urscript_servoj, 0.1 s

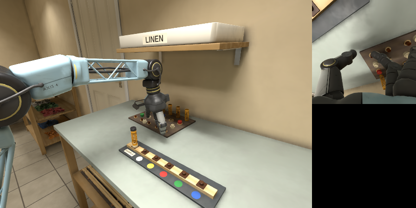R joints 17 15 34 83 -11 76 -57, 712 95 60, 14 -1 -99, 27 96 3, 41, tips 0 -33 175, 30 125 157, 0 31 178, -30 125 157. Torso joints 80. Camera 358 -481 416, 48 81 -33, 85 -52 -5
servoj([0.3031, 0.2702, 0.5891, 1.4544, -0.1957, 1.3284, -0.9994])
rq_move(186)
set_thumb([0.000, -0.033, 0.175])
set_index([0.030, 0.125, 0.157])
set_middle([0.000, 0.031, 0.178])
set_ring([-0.030, 0.125, 0.157])
set_torso([0.080])

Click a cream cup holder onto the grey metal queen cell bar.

servoj([0.2446, 0.3727, 0.5928, 1.3305, -0.2815, 1.3384, -0.8778])
set_thumb([0.000, -0.034, 0.176])
set_torso([0.078])
